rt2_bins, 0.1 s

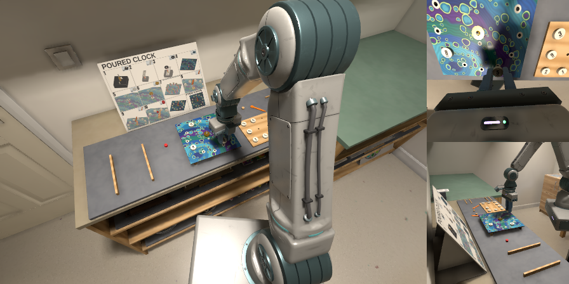R 465 148 86, 0 0 -100, 57 -82 0, 22. Base. Camera -3 155 696, 59 4 -80, 7 -100 0

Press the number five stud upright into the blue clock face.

0 128 128 123 128 128 128 217 128 128 128
